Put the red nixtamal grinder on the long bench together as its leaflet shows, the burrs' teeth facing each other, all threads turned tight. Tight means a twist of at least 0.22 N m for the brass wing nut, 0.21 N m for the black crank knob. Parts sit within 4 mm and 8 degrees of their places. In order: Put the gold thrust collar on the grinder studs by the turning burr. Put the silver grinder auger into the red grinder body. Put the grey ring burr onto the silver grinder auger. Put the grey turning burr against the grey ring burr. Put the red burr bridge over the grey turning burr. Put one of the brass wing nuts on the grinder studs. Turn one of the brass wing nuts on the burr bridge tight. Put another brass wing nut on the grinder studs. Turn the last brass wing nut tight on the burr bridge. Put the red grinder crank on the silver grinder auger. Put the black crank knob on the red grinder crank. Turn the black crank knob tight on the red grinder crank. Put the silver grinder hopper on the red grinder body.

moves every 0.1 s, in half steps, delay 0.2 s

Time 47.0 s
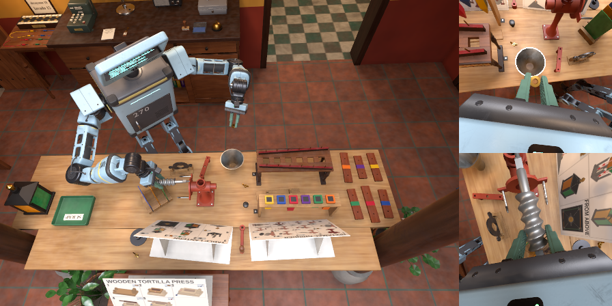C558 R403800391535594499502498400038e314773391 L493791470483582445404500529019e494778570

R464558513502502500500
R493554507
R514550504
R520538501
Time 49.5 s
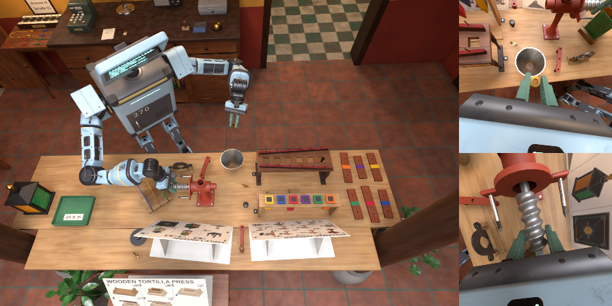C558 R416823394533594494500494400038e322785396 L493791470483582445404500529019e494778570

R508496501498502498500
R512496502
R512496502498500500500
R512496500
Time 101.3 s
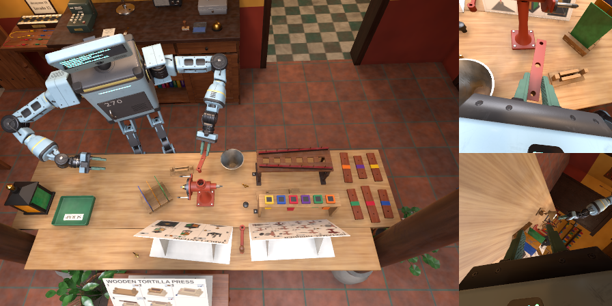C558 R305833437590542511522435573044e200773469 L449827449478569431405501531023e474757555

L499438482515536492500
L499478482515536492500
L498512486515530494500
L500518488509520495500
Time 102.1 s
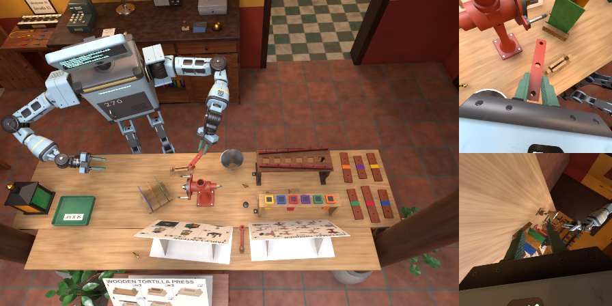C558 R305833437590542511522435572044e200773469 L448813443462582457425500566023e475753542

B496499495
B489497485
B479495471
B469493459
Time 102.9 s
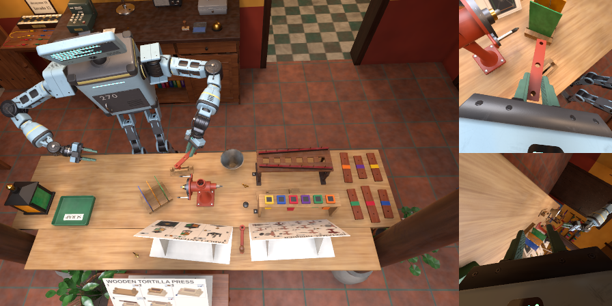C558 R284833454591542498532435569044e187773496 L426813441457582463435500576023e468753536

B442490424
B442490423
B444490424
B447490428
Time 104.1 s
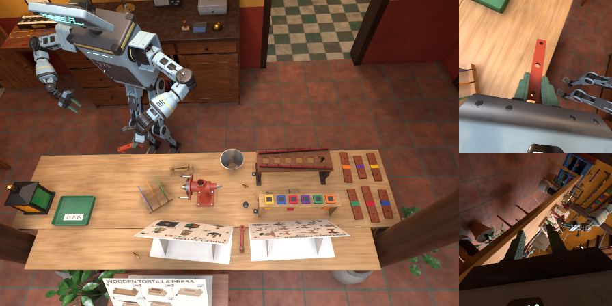C558 R233833543577542452562435543044e170773632 L349813459444582490482500598023e432753520

hold
hold
hold
hold
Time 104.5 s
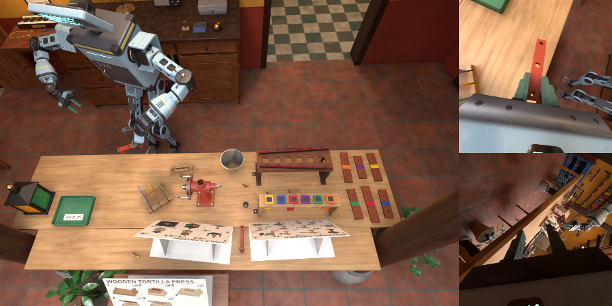C558 R233833542577542452562435543044e170773633 L349813458444582490482500598023e431753520

hold
L507498491491498507500
L515496482481498515500
L525496471472496524500
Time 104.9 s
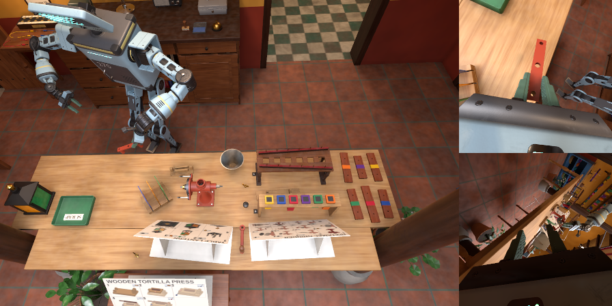C558 R233833542577542452562435543044e170773633 L349813458443582489482500598023e431753520

L530496460465494529500
L537496453457488528500
L542494450454482521500
L544494452455478514500
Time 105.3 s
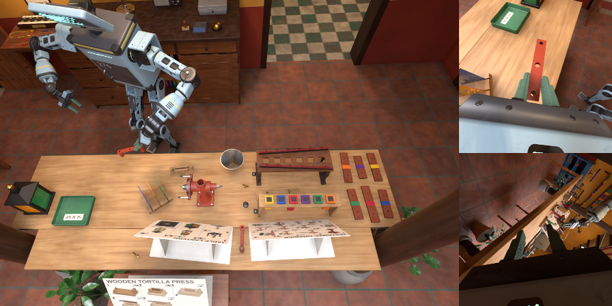C558 R233833543577542452562435543044e171773633 L354813451431566470476518595023e436755526

L541494456458476510500
L533496467467478505500
L523498479480484501500
L514496486488490498500
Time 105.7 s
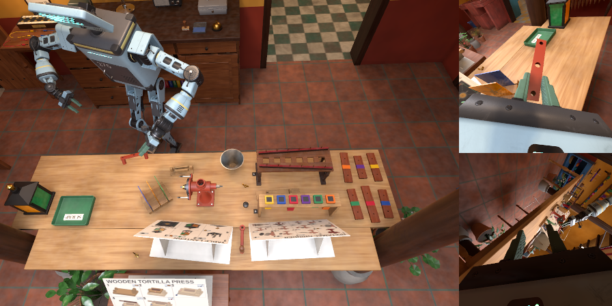C558 R233833543577542452562435543044e171773633 L363812441432545441459543580023e440757532

L510498487488490498500
L510496487488490500500
L510498489488490500500
L512496488488490500500
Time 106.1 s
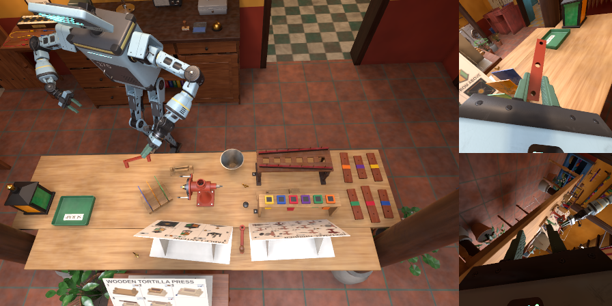C558 R233833543577542452562435543044e171773633 L367812438439539431453551572023e440759533

L519496481482484497500
L535494467475472490500e498522502
L543494458470462485500
L547498458473458480500
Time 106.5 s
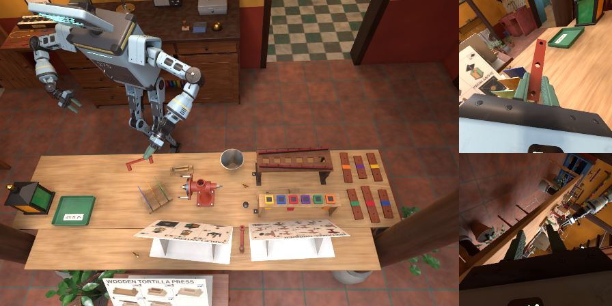C558 R233833543577542452562435543044e171773633 L371812434448532421447560560023e441763535

L546494462476458474500
L546496464480456471500
L543498468484456471500
L543498470486458470500
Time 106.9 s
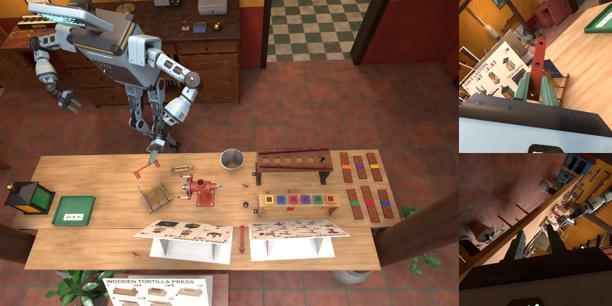C558 R233833542577542452562435543044e170773633 L381811425480522404444578529023e438768533

L543498472491458468500
L541496472493456467500e457532461
L538496473495458465500
L538494475499458465500
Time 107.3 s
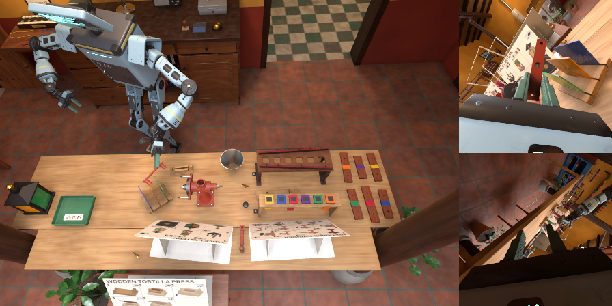C558 R233833543577542452562435543044e170773633 L391812419516515402458591507023e432777527

L538498477503458466500
L536494479505458464500
L532500476507462469500
L525510469504470474500
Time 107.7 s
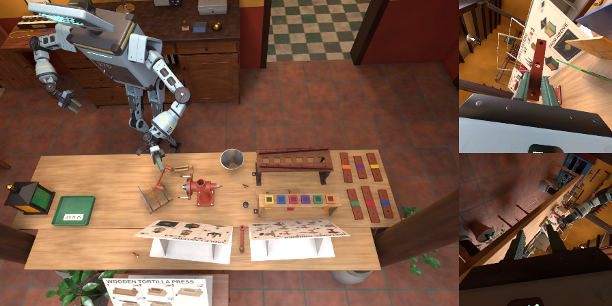C558 R233833543577542452562435543044e171773633 L400812414549507413482598498023e422783519

L518520462503480480500
L510530459501490490500
L509528465
L510518477
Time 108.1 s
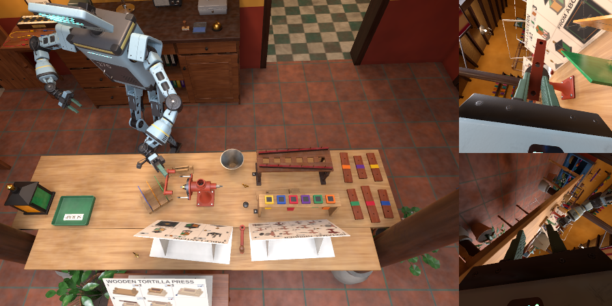C558 R233833542577542452562435543044e171773633 L405816407566501425499600501023e408789511

L510508487
L505502493
hold
hold
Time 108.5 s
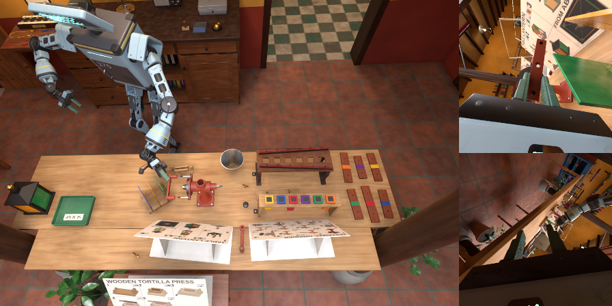C558 R233833543577542452562435543044e171773633 L408820403566501425499600501023e401791509

L500498500498500498500
hold
hold
L502496500
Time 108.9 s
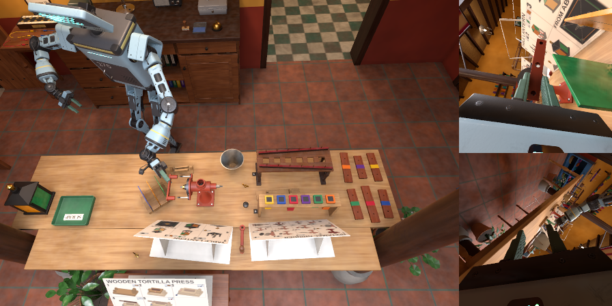C558 R233833543577542452562435543044e171773633 L408820403566500425500600500023e401791508

L506492501496500497500
L510492501
L512496502498500498500
L512496502498500498500
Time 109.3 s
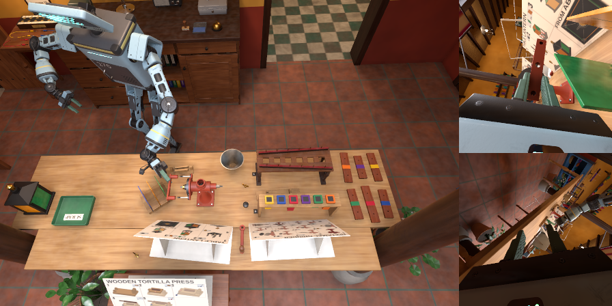C558 R233833543577542452562435543044e171773633 L408820403566499425501600499023e401791508

L510498500
L510498500
L510498501
L512498502
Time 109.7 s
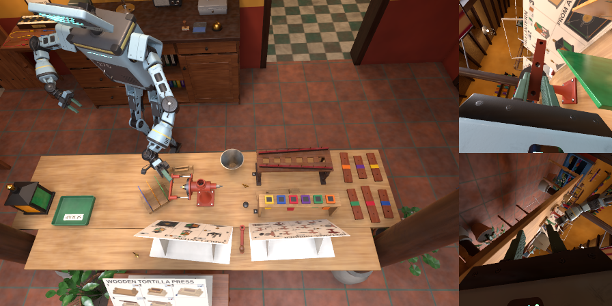C558 R233833543577542452562435543044e171773633 L411820403566498425502600499023e402790509

L512498500
L512498500
L510498501
L510498501
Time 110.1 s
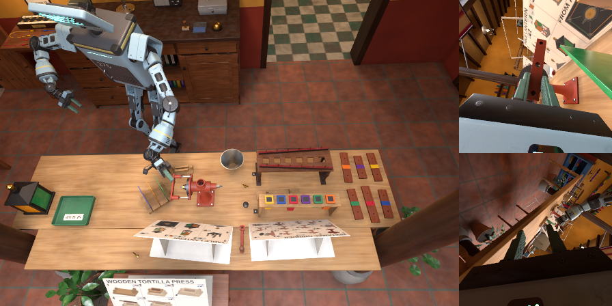C558 R233833543577542452562435543044e171773633 L413819403566498425501600499023e404790509

L510498501
L512498500
L512498500
L510498501
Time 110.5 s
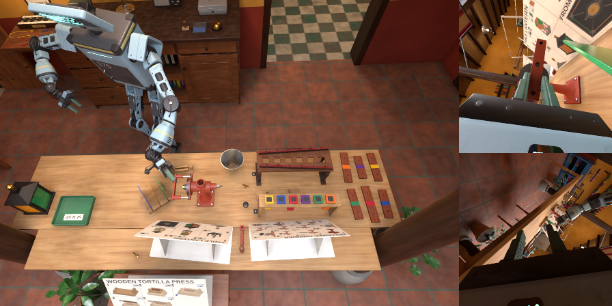C558 R233833543577542452562435543044e171773633 L416819403566498425501600499023e405790510

L510498501
L510498500
L512498500
L512498502
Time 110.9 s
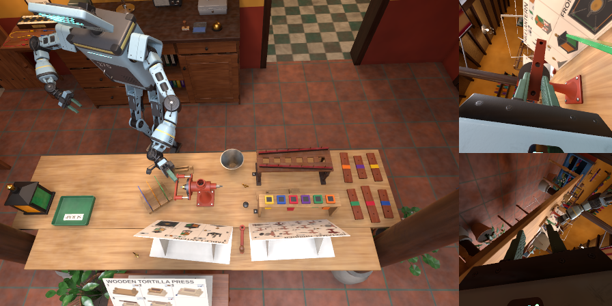C558 R233833543577542452562435543044e171773633 L418819403566498425502600499023e406789510

L512498502
L510498501
L510498500
L510498500
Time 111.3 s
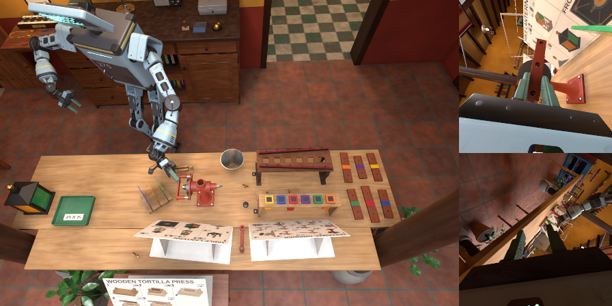C558 R233833543577542452562435543044e171773633 L420819403566498425502600499023e407789511

L512498500
L512498502
L514496502
L516496500
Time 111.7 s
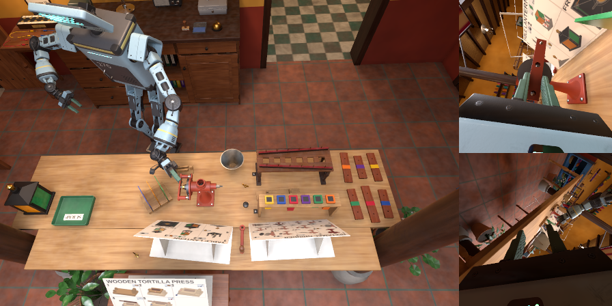C558 R233833543577542452562435543044e171773633 L422820403566499425501600499023e407789511

L520496501
L514496500
L506496501
hold
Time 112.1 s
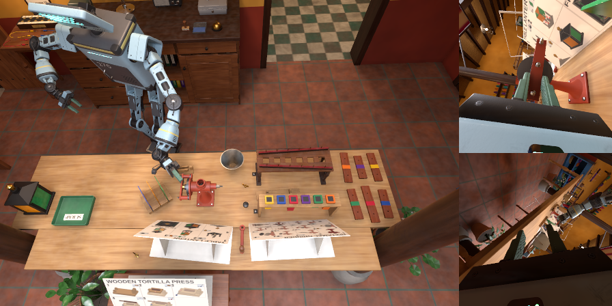C558 R233833542577542452562435543044e170773633 L425820403566499425501600499023e408788511

hold
hold
L500498500498500500500
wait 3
L502500500500500500518
hold
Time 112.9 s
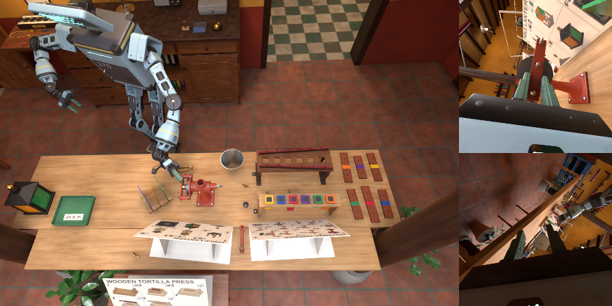C558 R233833543577542452562435543044e171773633 L425820403566499425501600499023e408788511

hold
hold
hold
hold
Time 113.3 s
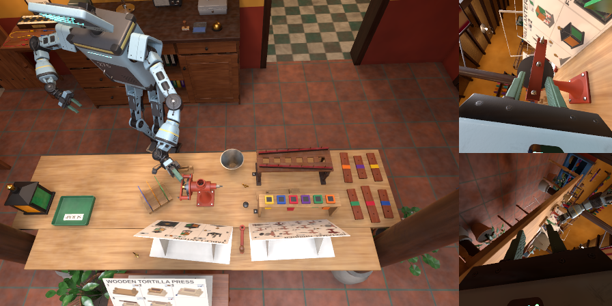C558 R233833543577542452562435543044e171773633 L425820403566499425501600499041e408788511

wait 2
Re505510507
Re508520513
Re510524516
Re512526516
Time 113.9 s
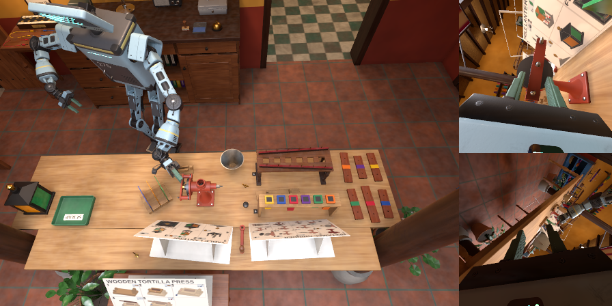C558 R233833543577542452562435543044e171774634 L425820403566499425501600499041e408788511

Re514526516 L500496500
Re518532517
Re519536519
Re521538519
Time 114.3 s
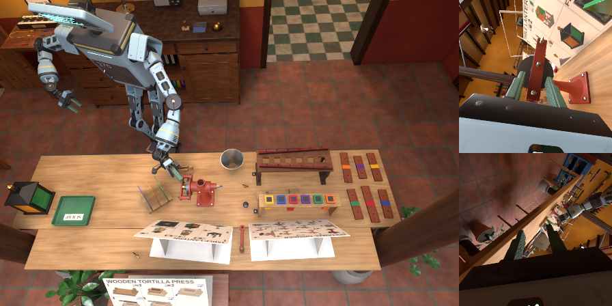C558 R233833543577542452562435543044e173779637 L425819403566499425501600499041e409788511

R500500500e525542520
Re532546519
Re536552518
R498500500e542556516
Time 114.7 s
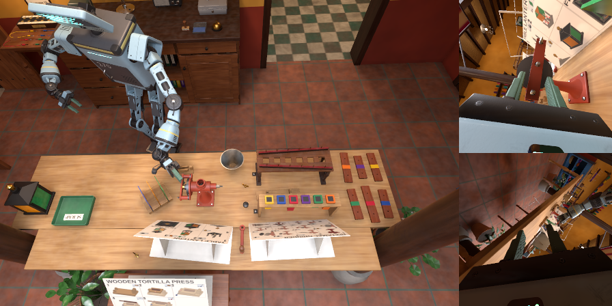C558 R233833543577542452562434543044e178788641 L425820403566499425501600499041e409789511

Re547558513
R500498498500500502500e551558510
R500502500e556560506
Re559560501
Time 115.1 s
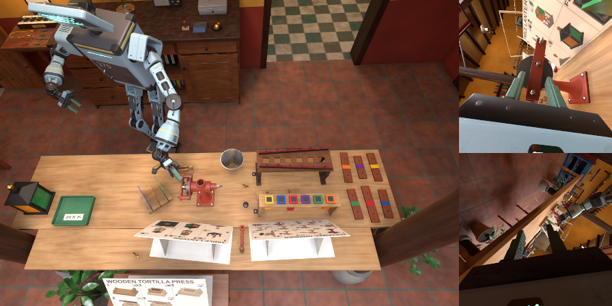C558 R233833543578541452562434543044e187799645 L425819403566499425501600499041e408788511

R500502500e563560495
Re566558490
Re567556484
R498500498e570554478
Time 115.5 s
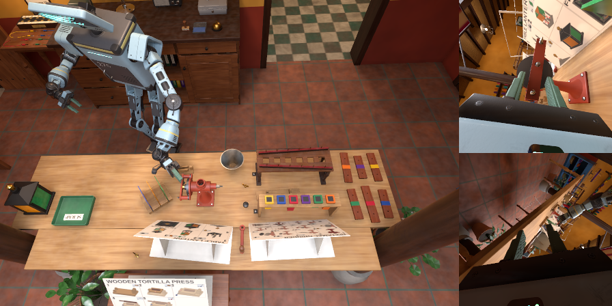C558 R233833543577542453562435543044e200812645 L425820403566499425501600499041e408788511

Re571550472
Re572544468
Re572540464
R500500500e560532467
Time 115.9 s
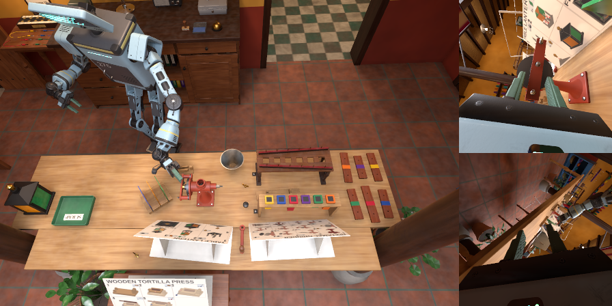C558 R233833543577542452562435544044e215823641 L425820403566499425501600499041e408788511

Re557530470
R502500500500502500500
R500500500
hold
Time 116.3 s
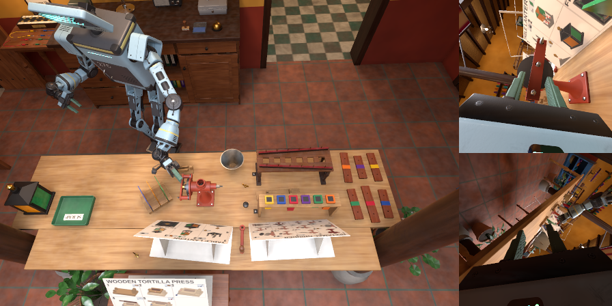C558 R233833543578541453562434544044e225829635 L425820403566499425501600499041e408788511

L498500502
L490498513
L480496527
L469490542
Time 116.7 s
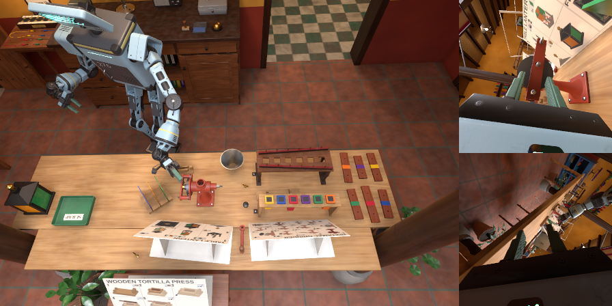C558 R233833543577542452562435543044e225829635 L425820403566499425501600499041e408788511

L466484552
L482484568
L505490586
L524498595
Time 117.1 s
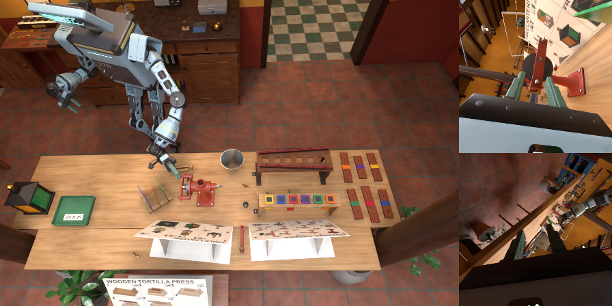C558 R233833543577542452562435543044e225829635 L419817411566499425501600499041e415787515

L532500594
L535500592
L535502590498498498500
L532502584
